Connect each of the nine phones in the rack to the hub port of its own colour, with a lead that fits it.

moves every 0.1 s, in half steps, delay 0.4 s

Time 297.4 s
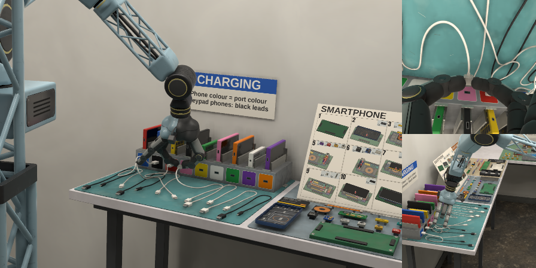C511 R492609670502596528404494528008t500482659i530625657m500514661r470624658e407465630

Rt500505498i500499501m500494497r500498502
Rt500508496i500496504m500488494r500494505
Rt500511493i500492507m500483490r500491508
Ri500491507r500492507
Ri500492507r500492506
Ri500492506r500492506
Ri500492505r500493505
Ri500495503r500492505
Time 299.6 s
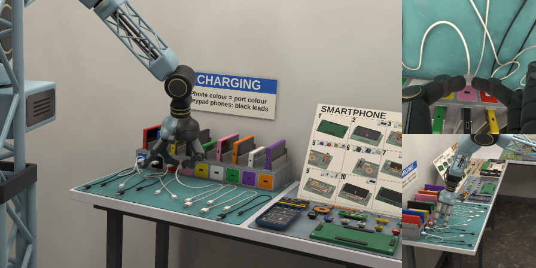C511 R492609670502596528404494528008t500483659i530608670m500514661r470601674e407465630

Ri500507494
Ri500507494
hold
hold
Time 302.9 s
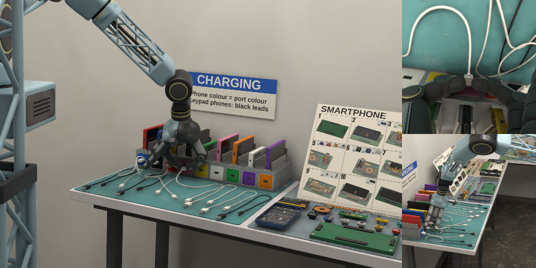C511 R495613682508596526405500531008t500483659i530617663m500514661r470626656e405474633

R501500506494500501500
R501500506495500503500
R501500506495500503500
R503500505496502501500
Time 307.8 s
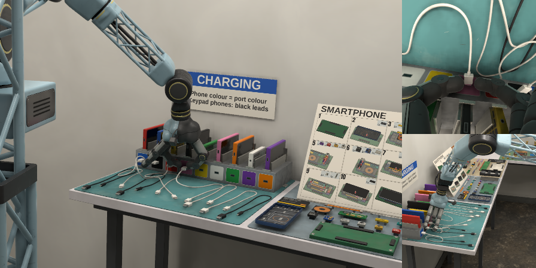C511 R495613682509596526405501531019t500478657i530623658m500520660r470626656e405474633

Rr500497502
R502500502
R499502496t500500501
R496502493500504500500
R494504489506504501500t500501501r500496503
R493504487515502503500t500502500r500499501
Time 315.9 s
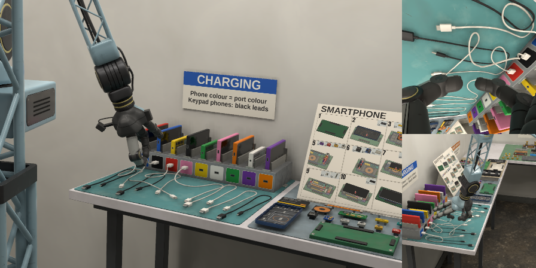C511 R463602653533592519521473594019t500478658i530625656m500520660r470625657e398433614

R452500486494568511500
R450504486494566511500
R452506488492568510500
R452506488489568508500e501518512
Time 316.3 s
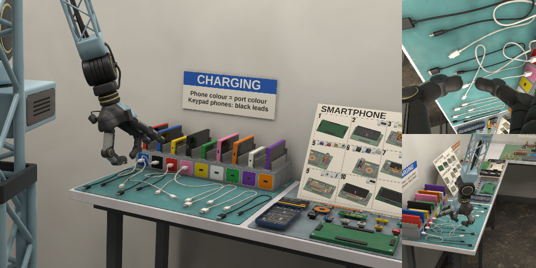C511 R453602650530595504561477576019t500478658i530625656m500520660r470625657e396432613

R455508489488568509500
R459512488483566508500
R463516489481566508500
R468520493481560506500
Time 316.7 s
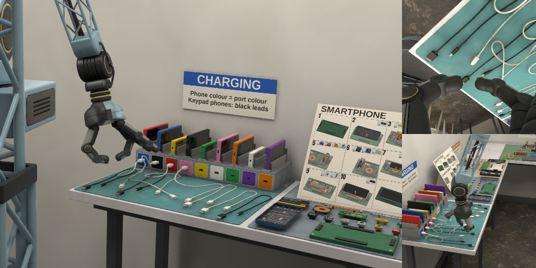C511 R442602646521597487592485535019t500478658i530625656m500520660r470625657e394433614

R476522493482550504500
R487524495486530503500
R493524497493514504500
R497516496498506502500
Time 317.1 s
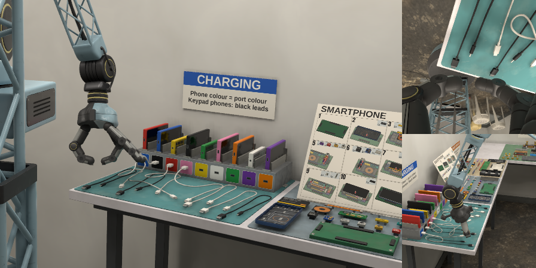C511 R431605643502595468598492481019t500478658i530625656m500520660r470625657e395442619

R500506498
hold
hold
hold
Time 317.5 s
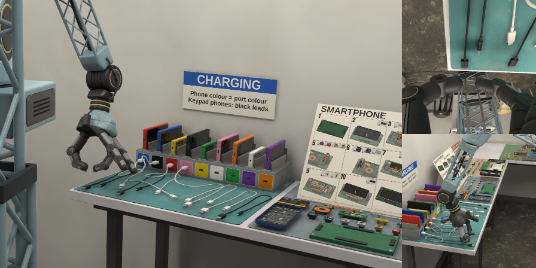C511 R428610642492592461592491462019t500478658i530625656m500520660r470625657e397448623

hold
R498506500
R496514501500502500500
R496526499
R498532498500502500500
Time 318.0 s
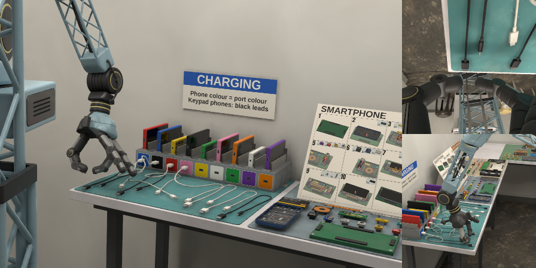C511 R428610642492592461592492462019t500478658i530625656m500520660r470625657e397448623

R500534498500502500500
R500530498
R500524500
R500518500
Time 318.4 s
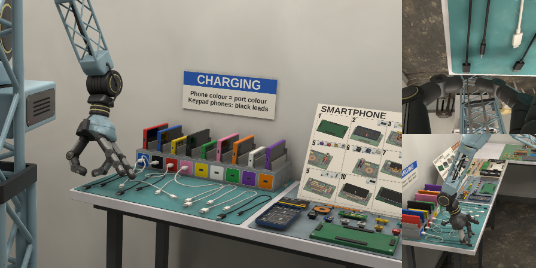C511 R427614642492592461592492461019t500478658i530625656m500520660r470625657e397452625

R500510500
hold
hold
Rt500503501m500497500
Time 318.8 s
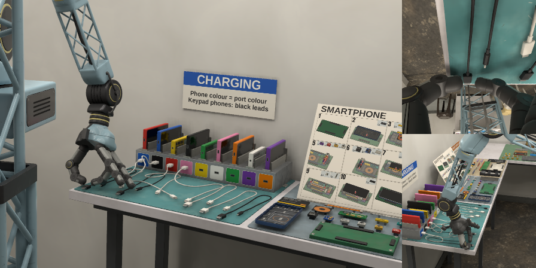C511 R427620642492592461591491460019t500478658i530625656m500520660r470625657e398456627

R500500500t500504501m500495500
Rm500495500
R500500500t500504500m500495500
Rt500504500m500495500
Rt500499500m500499500
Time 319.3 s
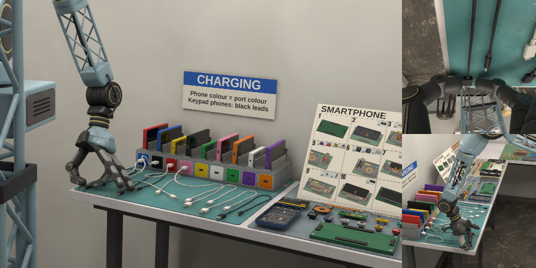C511 R427621642491592461591492460018t500479657i530625656m500519660r470625657e398456627

Rt500501498i500498502m500496497r500497502
Ri500496504m500495497r500495505
R500500500t500503498i500494505m500495497r500493506
Ri500495505m500495498r500493506
Rt500504498i500493505m500494497r500492506
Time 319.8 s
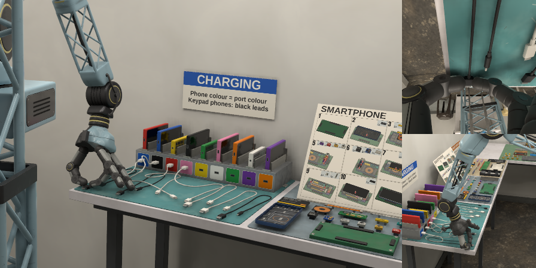C511 R427621642492592461591492460009t500482658i530625656m500514661r470625657e398456627

Ri500492506r500492506
R500496500498500500500t500505498i500491506m500493497r500492505
R498494500495500503500i500493505m500492496r500492505
R498490500491500506500t500506497i500495504m500491495r500492505
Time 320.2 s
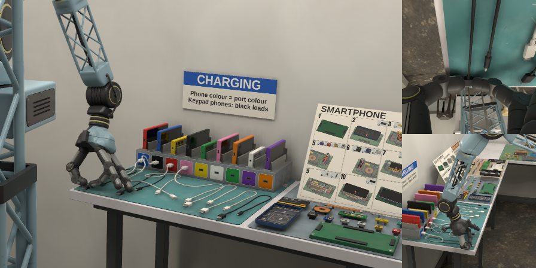C511 R427621642492592461591491460009t500482658i530620661m500514660r470617663e398456627

R500486500489500506500m500490495r500492505
R502482500489500506500t500507497m500489495r500493504
R502480502489500506500m500490495
R502482500489500506500t500504498i500499500m500493497r500497501
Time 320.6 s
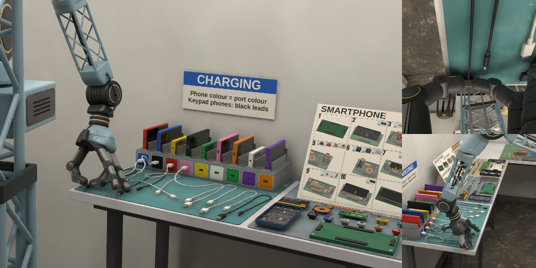C511 R427619642492591459591491460009t500482658i530611668m500514660r470607670e397456627

R500486500491500504500m500494497r500498501
R500492500493500504500i500501499r500498501
R500496500
Rr500499500
